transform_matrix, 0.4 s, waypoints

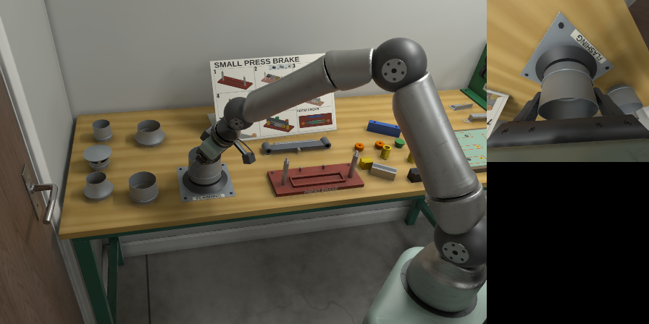R 677 79 66, 47 4 -88, -8 100 0, 90. Base. Camera 85 750 777, 45 -65 -62, -80 -60 5
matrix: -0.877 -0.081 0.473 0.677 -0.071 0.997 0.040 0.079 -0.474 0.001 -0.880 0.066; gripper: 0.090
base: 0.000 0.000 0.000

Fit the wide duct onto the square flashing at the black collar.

matrix: -0.881 -0.081 0.465 0.677 -0.070 0.997 0.041 0.079 -0.467 0.003 -0.884 0.065; gripper: 0.110
